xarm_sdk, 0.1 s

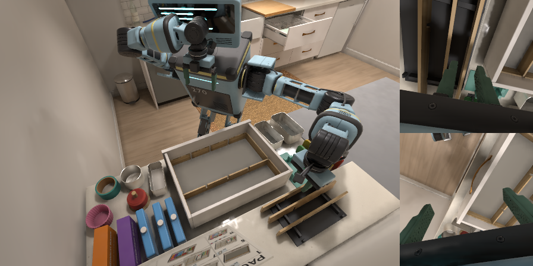R 293 59 363, 0 0 -100, 0 100 0, 110. L 473 524 190, 0 0 -100, -62 -79 0, 28. Base. Camera 893 391 802, -59 -35 -73, -45 89 -6
right.set_servo_cartesian([292.9, 59.0, 363.3, 180.0, 0.0, -180.0])
right.set_gripper_position(850)
left.set_servo_cartesian([472.8, 524.0, 190.5, 179.8, 0.1, -38.2])
left.set_gripper_position(216)
base.move(0.0, 0.0, 0.0)

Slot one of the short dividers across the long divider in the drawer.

right.set_servo_cartesian([293.0, 59.1, 363.2, 180.0, 0.0, -180.0])
left.set_servo_cartesian([472.8, 523.0, 180.5, 179.8, 0.1, -38.2])
